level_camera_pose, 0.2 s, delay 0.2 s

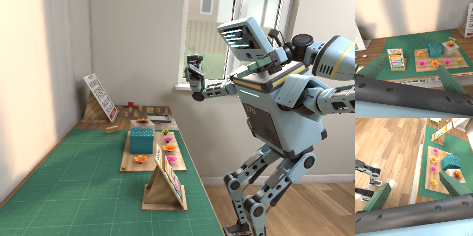R 119 159 1238, 8 60 -79, -82 -42 -40, 110. L 242 43 754, -89 45 -12, 2 30 95, 110. Base. Camera 430, 2 29 96, 100 -7 0
R530540559508560421418458460110 L561511439411545488502530595110 B500500500

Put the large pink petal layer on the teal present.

L560511438411545488502530595110 B511531506
